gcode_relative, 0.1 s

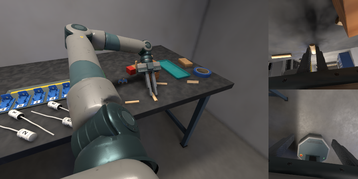R 516 79 987, 0 0 -100, 0 -100 0, 128. L 331 537 867, -5 -71 -70, 100 -7 0, 16. Camera 80 86 1272, 24 76 -60, 95 -31 0

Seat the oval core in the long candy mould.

T2 G91 G1 X0.1 Y1.1 Z3.0 A0.5 B0.1 C0.2 S0.0
